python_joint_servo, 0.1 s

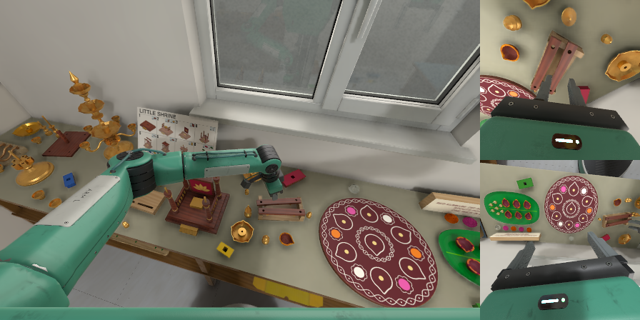R joints 23 117 -17 106 116 -91 7, 393 -588 517, 0 0 -100, 0 100 0, 110. L joints 68 5 -93 78 69 -69 1, 564 -129 124, 5 -20 -98, 97 26 0, 34. Torso joints 743. Base. Head 0 47. Camera 134 -3 774, 68 0 -73, 0 -100 0
right.servo_j([0.399, 2.039, -0.292, 1.842, 2.022, -1.589, 0.114])
right.gripper.move(0.110)
left.servo_j([1.187, 0.086, -1.620, 1.368, 1.206, -1.205, 0.013])
left.gripper.move(0.034)
torso.move(0.743)
base.move(0.000, 0.000, 0.000)
head.move(0.001, 0.819)

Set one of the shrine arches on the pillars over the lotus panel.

right.servo_j([0.399, 2.039, -0.293, 1.843, 2.023, -1.588, 0.115])
left.servo_j([1.188, 0.010, -1.642, 1.245, 1.262, -1.173, -0.171])
head.move(-0.001, 0.819)
